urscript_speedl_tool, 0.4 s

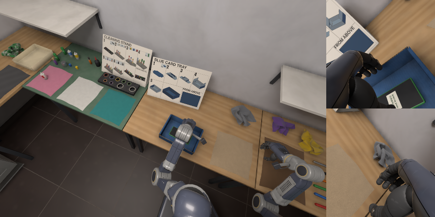R 610 831 213, 0 100 7, 1 -7 100, 39, tips 15 20 124, 21 74 126, 4 74 126, -13 75 122, -27 76 109. L 202 882 356, 0 100 2, -49 2 -87, 73, tips 15 -3 124, 21 -91 125, 4 -90 125, -12 -91 122, -28 -92 108. Base. Camera 1004, 4 86 50, 100 -5 0

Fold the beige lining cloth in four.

speedl(in_tool([-0.024, 0.042, 0.057, 0.03, -0.01, 0.03]), a=5) # right
rq_move(152) # right
set_thumb([0.000, 0.000, 0.000]) # right
set_index([0.000, 0.000, 0.000]) # right
set_middle([0.000, -0.003, 0.000]) # right
set_ring([0.000, 0.000, 0.000]) # right
set_little([0.000, 0.000, 0.000]) # right
speedl(in_tool([0.147, -0.101, 0.014, -0.01, 0.01, 0.19]), a=5) # left
rq_move(100) # left
set_thumb([0.001, -0.017, 0.001]) # left
set_index([0.000, 0.017, 0.001]) # left
set_middle([0.000, 0.015, 0.000]) # left
set_ring([0.000, 0.012, 0.000]) # left
set_little([-0.001, 0.014, 0.001]) # left
set_base([0.000, 0.000, 0.000])
